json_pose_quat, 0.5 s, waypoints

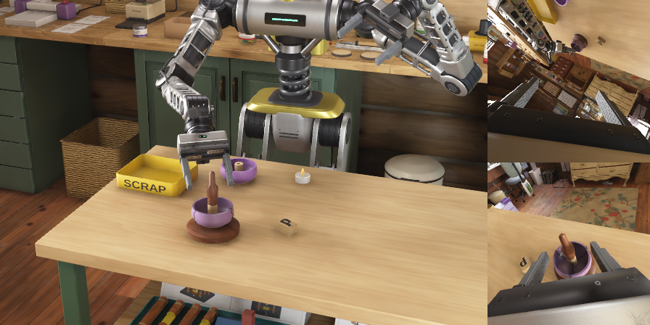R 704 -16 116, 74 42 -53, 50 -87 0, 80. L 400 255 366, 68 -57 -46, 44 82 -36, 110. Camera 2099 496 815, -87 -27 -40, -30 96 0
{"right": {"position": [0.704, -0.016, 0.116], "rotation": [0.125, -0.846, -0.224, -0.468], "gripper": 0.080}, "left": {"position": [0.400, 0.255, 0.366], "rotation": [0.441, 0.119, 0.846, -0.274], "gripper": 0.110}}

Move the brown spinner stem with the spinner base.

{"right": {"position": [0.730, 0.002, 0.095], "rotation": [0.123, -0.847, -0.220, -0.469], "gripper": 0.046}, "left": {"position": [0.400, 0.256, 0.366]}}
